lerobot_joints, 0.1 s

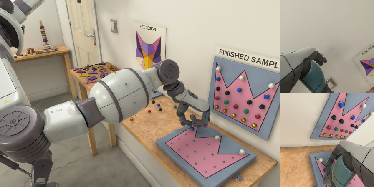R joints 43 67 -6 96 41 -75 49, 697 -680 879, -1 0 -100, 77 -64 0, 0, tips 24 46 133, 28 67 136, 9 54 93. L joints 149 46 -72 133 73 -102 80, 561 94 1345, 36 3 -93, -93 1 -36, 119, tips 22 14 152, 30 -130 154, 6 -130 154. Torso joints 410. Base. Camera 249 -1147 1346, 39 80 -46, 89 -45 -3
{"right_j1.pos": 43.3, "right_j2.pos": 67.2, "right_j3.pos": -6.4, "right_j4.pos": 96.0, "right_j5.pos": 41.2, "right_j6.pos": -75.4, "right_j7.pos": 48.6, "right_grip.pos": 0, "right_thumb_x.pos": 24.4, "right_thumb_y.pos": 46.4, "right_thumb_z.pos": 133.1, "right_index_x.pos": 27.6, "right_index_y.pos": 67.3, "right_index_z.pos": 135.7, "right_middle_x.pos": 9.0, "right_middle_y.pos": 54.3, "right_middle_z.pos": 93.3, "left_j1.pos": 148.5, "left_j2.pos": 46.4, "left_j3.pos": -72.0, "left_j4.pos": 132.9, "left_j5.pos": 72.9, "left_j6.pos": -101.8, "left_j7.pos": 80.4, "left_grip.pos": 100, "left_thumb_x.pos": 21.5, "left_thumb_y.pos": 13.5, "left_thumb_z.pos": 151.9, "left_index_x.pos": 29.9, "left_index_y.pos": -129.7, "left_index_z.pos": 153.6, "left_middle_x.pos": 5.8, "left_middle_y.pos": -130.2, "left_middle_z.pos": 154.5, "t1.pos": 410.2, "forward.pos": 0.0, "left.pos": 0.0, "turn_left.pos": 0.0}

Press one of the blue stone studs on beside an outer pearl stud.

{"right_j1.pos": 43.0, "right_j2.pos": 67.4, "right_j3.pos": -6.7, "right_j4.pos": 95.8, "right_j5.pos": 41.3, "right_j6.pos": -74.7, "right_j7.pos": 48.5, "right_grip.pos": 0, "right_thumb_x.pos": 24.4, "right_thumb_y.pos": 50.4, "right_thumb_z.pos": 133.1, "right_index_x.pos": 27.6, "right_index_y.pos": 65.4, "right_index_z.pos": 135.6, "right_middle_x.pos": 9.0, "right_middle_y.pos": 54.3, "right_middle_z.pos": 93.5, "left_j1.pos": 148.5, "left_j2.pos": 46.4, "left_j3.pos": -72.0, "left_j4.pos": 132.9, "left_j5.pos": 73.0, "left_j6.pos": -101.8, "left_j7.pos": 80.3, "left_grip.pos": 100, "left_thumb_x.pos": 21.5, "left_thumb_y.pos": 13.5, "left_thumb_z.pos": 151.9, "left_index_x.pos": 29.9, "left_index_y.pos": -129.7, "left_index_z.pos": 153.6, "left_middle_x.pos": 5.8, "left_middle_y.pos": -130.2, "left_middle_z.pos": 154.5, "t1.pos": 409.9, "forward.pos": 0.0, "left.pos": 0.0, "turn_left.pos": 0.0}
